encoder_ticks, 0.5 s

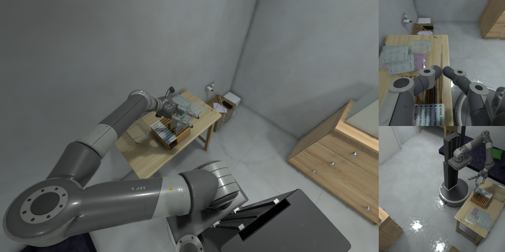R joints -82 67 -89 128 20 46 136, 502 -86 337, 17 -72 -67, -98 -22 -2, 1, tips 0 -13 177, 30 117 163, 0 11 180, -30 118 163. Torso joints 772. Base. Head -28 55. Camera 4 123 931, 51 -27 -82, -47 -88 0
1113,2806,1035,3502,2276,2573,3596,1,0,-13,177,30,117,163,0,11,180,-30,118,163,772,0,0,2048,1730,2673

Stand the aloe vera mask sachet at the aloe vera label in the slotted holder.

1120,2826,1089,3516,2334,2524,3612,0,0,-8,175,30,117,163,0,3,177,-30,120,161,772,0,0,2048,1731,2674
